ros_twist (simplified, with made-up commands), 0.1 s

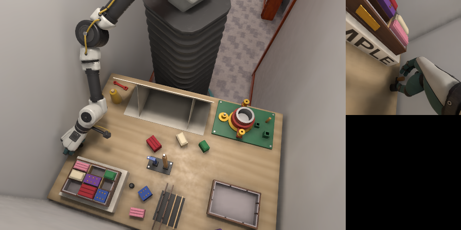R 95 -791 40, -31 -26 -92, 32 -94 16, 30, tips 15 25 124, 23 70 125, 6 70 125, -10 40 66, -21 39 59. Base. Camera 606 -634 953, -34 28 -90, 65 76 -1

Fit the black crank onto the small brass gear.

twist: {linear: {x: 0.000, y: 0.000, z: 0.000}, angular: {x: 0.00, y: 0.00, z: 0.00}}
gripper: {position: 0.029}
thumb: {thumb_x: 0.000, thumb_y: 0.000, thumb_z: 0.000}
index: {index_x: 0.000, index_y: 0.000, index_z: 0.000}
middle: {middle_x: 0.000, middle_y: -0.017, middle_z: 0.001}
ring: {ring_x: 0.000, ring_y: 0.000, ring_z: 0.000}
little: {little_x: 0.000, little_y: 0.000, little_z: 0.000}
cmd_vel: {linear: {x: 0.000, y: 0.000}, angular: {z: 0.00}}
